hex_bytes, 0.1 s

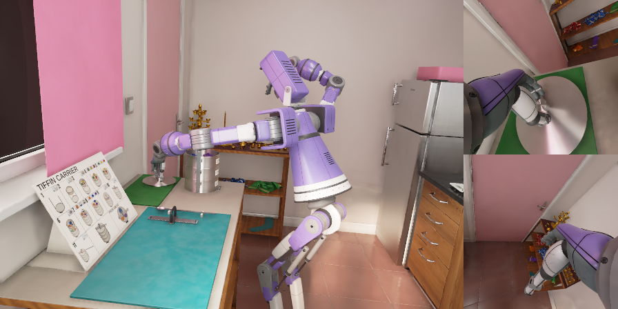R 277 144 2187, 0 100 0, -74 0 67, 96, tips 15 -12 123, 21 106 124, 4 106 125, -13 107 122. L -353 590 1752, 0 100 0, 42 0 -91, 44, tips 15 -17 124, 23 -76 126, 6 -77 125, -10 -40 66. Base. Camera 623, 1 24 97, 100 -6 0

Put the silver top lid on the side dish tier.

8008008008008008000008008008008008008008008008008008008008008008008008008009008007E180080081F8007FF81E7FF800800800800800800
